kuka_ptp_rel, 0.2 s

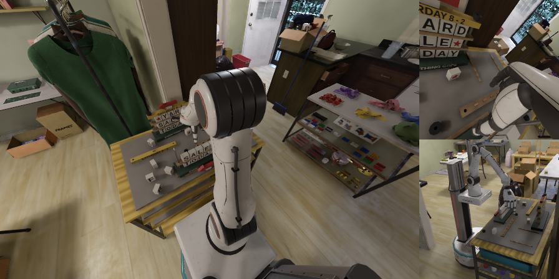R joints 10 11 124 -68 32 83, 580 -163 147, 1 0 -100, 63 -78 1, 76, tips 22 0 178, 22 133 178, 9 62 106, -14 57 94, -30 55 85. Torso joints 540. Base. Head -32 49. Camera 8 115 804, 56 -35 -75, -52 -85 0

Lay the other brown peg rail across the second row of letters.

PTP_REL {A1 -1.00, A2 1.45, A3 -2.48, A4 0.00, A5 7.08, A6 3.03}
GRIP(70.4)
SET_thumb({thumb_x 0.0, thumb_y 3.4, thumb_z -0.1})
SET_index({index_x 0.1, index_y -9.5, index_z 0.1})
